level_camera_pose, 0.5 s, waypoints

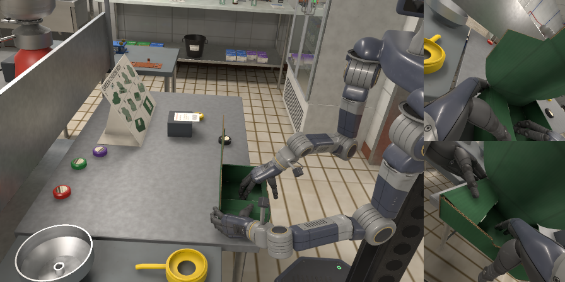R 218 816 957, 1 100 -1, -100 1 -7, 96, tips 15 -12 123, 21 106 124, 7 111 126, -13 107 122, -28 103 103. L 112 775 842, 3 31 95, 98 -19 4, 96, tips 16 14 122, 21 -102 125, 4 -106 125, -12 -107 121, -28 -104 102. Base. Camera 840, 3 53 85, 100 -6 0
R554704489501600499400501493096t500500500i500500500m500500500r500500500l500500500 L528694460503531595598481504096t500500500i500500500m500500500r500500500l500500500 B500500500

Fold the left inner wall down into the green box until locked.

R553688475477597488403477497096t500499501m498496500l500502500 L528694460503532595598482503086t496496501i499508501m499501500
